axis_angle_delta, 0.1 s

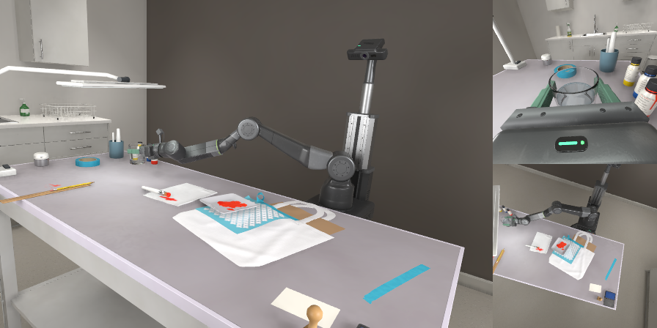R 481 -877 102, 27 -95 -12, -96 -27 0, 78. Camera 1458 490 450, -79 -57 -23, -59 80 7

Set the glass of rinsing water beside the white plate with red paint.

position: 0.0 0.0 0.0; gripper: 6.8
